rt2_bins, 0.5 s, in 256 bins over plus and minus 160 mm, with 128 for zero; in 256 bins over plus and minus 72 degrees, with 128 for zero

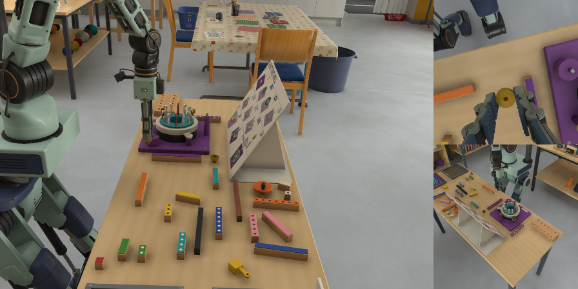R 307 151 122, 0 -1 -100, -2 100 -1, 26. Base. Camera 497 -1003 686, 2 89 -46, 100 0 4

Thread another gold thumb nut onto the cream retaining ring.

0 116 218 140 128 128 213 222 128 128 128
